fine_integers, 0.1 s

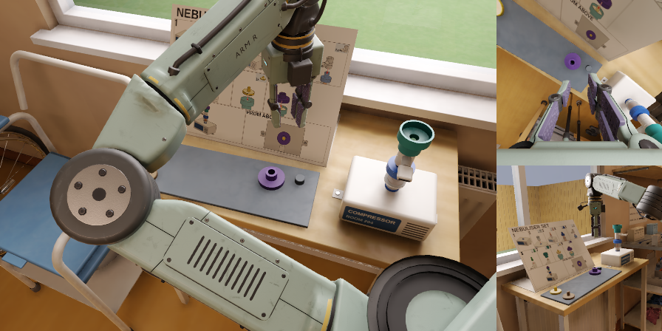R 603 -161 206, 0 0 -100, -37 -93 0, 30. Camera 251 179 647, 53 -37 -77, -61 -79 -4
60285,-16073,20620,-30828,5855,-33,3012

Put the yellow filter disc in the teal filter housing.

64691,-13067,18621,-30910,5476,-94,3013
